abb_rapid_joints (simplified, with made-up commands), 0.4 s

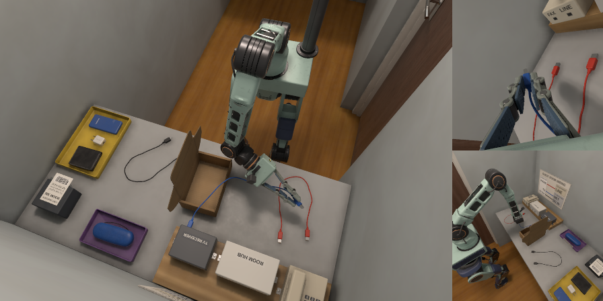R joints 2 50 -6 119 103 71 50, 528 191 135, 37 86 -35, 65 -51 -57, 13. Torso joints 389. Base. Camera 888 78 1173, -42 -14 -90, -26 97 -3
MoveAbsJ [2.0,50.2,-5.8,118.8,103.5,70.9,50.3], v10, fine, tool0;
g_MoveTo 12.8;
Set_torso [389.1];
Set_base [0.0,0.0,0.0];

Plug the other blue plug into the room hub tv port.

MoveAbsJ [5.9,54.1,2.0,122.5,126.6,74.7,59.8], v150, fine, tool0;
g_MoveTo 0.0;
Set_base [0.2,0.0,0.0];
